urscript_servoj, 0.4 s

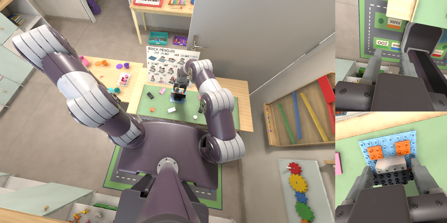R joints -22 66 18 61 0 34 23, 512 -4 82, 0 0 -100, -2 -100 0, 74. L joints 49 14 38 119 0 10 -49, 232 389 208, 0 0 -100, 0 -100 0, 36. Torso joints 843. Base. Camera -2 11 895, 36 6 -93, 16 -99 0
servoj([-0.3850, 1.1599, 0.3218, 1.0688, 0.0078, 0.5908, 0.3978]) # right
rq_move(54) # right
servoj([0.8615, 0.2439, 0.6592, 2.0749, -0.0028, 0.1669, -0.8637]) # left
rq_move(158) # left
set_torso([0.843])
set_base([0.000, 0.000, 0.0000])

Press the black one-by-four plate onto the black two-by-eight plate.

servoj([-0.1778, 1.0854, 0.3228, 1.2509, 0.0075, 0.4847, 0.1904]) # right
rq_move(62) # right
servoj([0.8615, 0.2300, 0.6976, 2.0481, -0.0018, 0.1691, -0.8647]) # left
set_torso([0.846])
set_base([0.000, 0.000, 0.0002])
